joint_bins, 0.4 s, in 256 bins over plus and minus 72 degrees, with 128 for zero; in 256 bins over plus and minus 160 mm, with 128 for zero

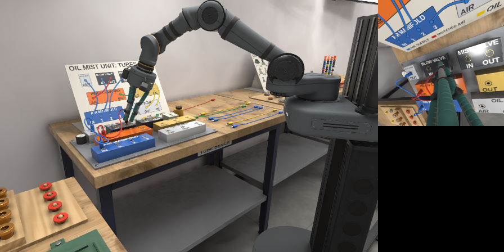R joints -38 40 49 72 -1 44 -6, 748 118 891, 36 10 -93, -21 -96 -19, 15. Torso joints 715. Base. Camera 253 963 1184, 26 -91 -33, -96 -28 0

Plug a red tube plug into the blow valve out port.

133 126 130 129 137 128 106 0 128 128 128 128
